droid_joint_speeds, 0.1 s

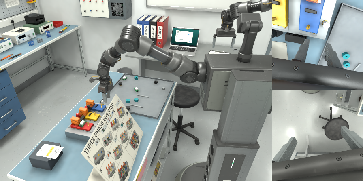R joints 154 -7 -134 95 -28 59 -160, 456 -3 348, 0 0 -100, 0 100 0, 110. L joints 18 130 -79 99 -32 29 -21, 100 751 127, -1 1 -100, 98 -21 -1, 40. Torso joints 715. Base. Camera -999 424 928, 83 10 -55, 10 -99 -3

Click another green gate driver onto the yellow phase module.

[0.00, 0.01, 0.00, 0.01, 0.00, -0.01, 0.00, 0.00, -0.27, -0.20, 0.86, 0.36, -0.43, -0.34, 1.10, 0.64, 0.000, 0.000, 0.000, 0.00]
